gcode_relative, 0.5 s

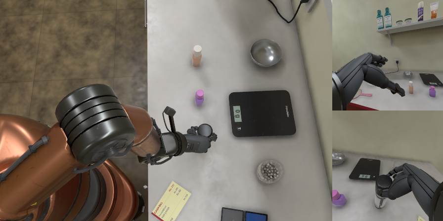R 506 -323 169, 58 21 -79, 35 -94 1, 26, tips 12 14 104, 12 69 105, 6 38 53, -8 36 47. L 559 190 377, 16 -82 -56, -90 12 -43, 81, tips 13 10 103, 18 -89 104, 3 -89 105, -11 -90 102. Camera 295 -429 1016, 20 26 -94, 69 -72 -5

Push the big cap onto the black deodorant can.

T1 G91 G1 X0.9 Y-0.7 Z-4.5 A0.0 B0.0 C0.0 S11.2
